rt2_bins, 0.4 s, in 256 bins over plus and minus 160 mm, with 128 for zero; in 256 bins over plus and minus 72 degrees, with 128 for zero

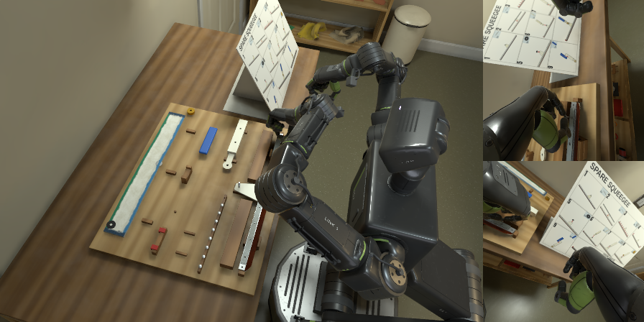R 257 -346 89, 0 1 -100, 98 -20 0, 7, tips 17 31 106, 18 63 108, 6 43 74, -10 40 66, -22 39 60. L 360 -166 54, 25 26 -93, -67 75 3, 0, tips 17 -35 106, 19 -54 108, 7 -44 67, -10 -42 59, -22 -40 54. Base. Camera 289 621 945, 13 -59 -79, -96 -27 4

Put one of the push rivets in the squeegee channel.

0 128 128 128 128 128 128 234 128 128 128 128 128 128 128 128 128 128 128 128 128 128 128 128 128 126 128 128 128 255 128 128 128 128 128 128 128 128 128 128 128 128 128 128 128 128 128 128
